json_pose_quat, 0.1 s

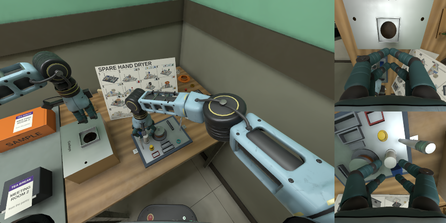R 465 115 889, -3 -1 -100, -26 97 0, 33, tips 18 -24 131, 19 25 131, -19 19 130, -19 -19 130. L 442 312 1041, -1 0 -100, 87 50 0, 0, tips 19 5 130, 19 -8 131, -19 -6 130, -19 7 130. Base. Camera 130 3 1462, 63 0 -78, 1 -100 0
{"right": {"position": [0.465, 0.115, 0.889], "rotation": [0.016, 0.132, -0.991, 0.001], "gripper": 0.033, "thumb": [0.018, -0.024, 0.131], "index": [0.019, 0.025, 0.131], "middle": [-0.019, 0.019, 0.130], "ring": [-0.019, -0.019, 0.130]}, "left": {"position": [0.442, 0.312, 1.041], "rotation": [0.002, -0.499, -0.866, 0.001], "gripper": 0.000, "thumb": [0.019, 0.005, 0.130], "index": [0.019, -0.008, 0.131], "middle": [-0.019, -0.006, 0.130], "ring": [-0.019, 0.007, 0.130]}, "base": [0.000, 0.000, 0.000]}

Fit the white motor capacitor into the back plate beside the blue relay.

{"right": {"gripper": 0.032, "thumb": [0.018, -0.025, 0.131], "index": [0.019, 0.024, 0.131], "middle": [-0.019, 0.023, 0.131], "ring": [-0.019, -0.023, 0.131]}, "left": {"thumb": [0.019, 0.003, 0.129], "index": [0.019, -0.005, 0.129], "middle": [-0.019, -0.003, 0.129], "ring": [-0.019, 0.003, 0.129]}}
